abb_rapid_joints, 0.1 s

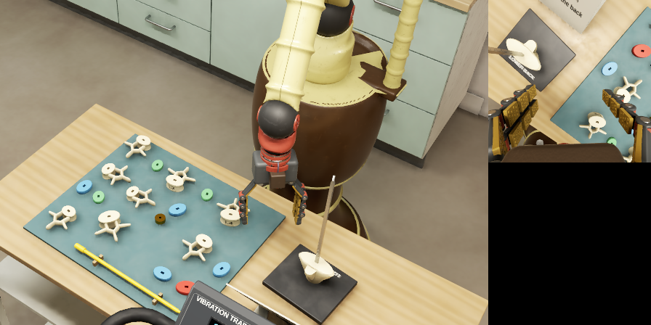R joints -17 18 17 106 5 34 -28, 556 180 159, 7 7 -99, 67 -75 -1, 107. Torso joints 190. Base. Camera 1500 678 1417, -60 -37 -72, -57 82 5
MoveAbsJ [-17.4,18.3,17.0,105.6,5.1,33.9,-28.4], vmax, fine, tool0;
g_MoveTo 106.7;
Set_torso [190.4];
Set_base [0.0,0.0,0.0];

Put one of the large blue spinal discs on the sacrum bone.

MoveAbsJ [-14.0,23.7,16.4,99.8,3.8,37.3,-40.5], vmax, fine, tool0;
g_MoveTo 66.6;
Set_base [-0.1,0.0,0.0];
